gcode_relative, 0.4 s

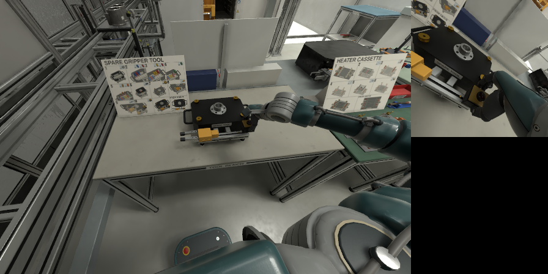R 476 -337 965, 5 2 -100, 98 -17 5, 38, tips 15 20 124, 24 73 125, 7 73 125, -10 42 56, -22 42 51. Base. Head -17 52. Camera 124 -27 1422, 59 -18 -79, -29 -96 0

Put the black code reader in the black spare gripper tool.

G91 G1 X3.4 Y13.5 Z-9.3 A0.0 B0.0 C0.0 S23.6
